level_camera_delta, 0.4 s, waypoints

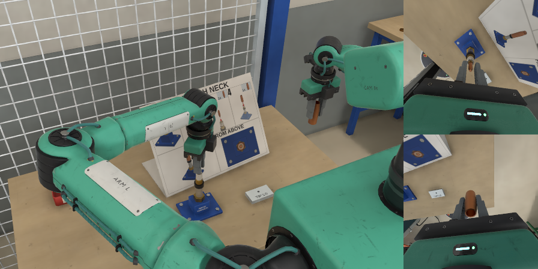R 354 701 1003, 1 100 0, 91 -1 42, 26. L -6 756 816, 0 100 1, 33 -1 94, 19. Base. Camera 938, 0 62 79, 100 0 0

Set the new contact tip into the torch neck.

R500500500500500501475 L500501500500401499500 B500500500
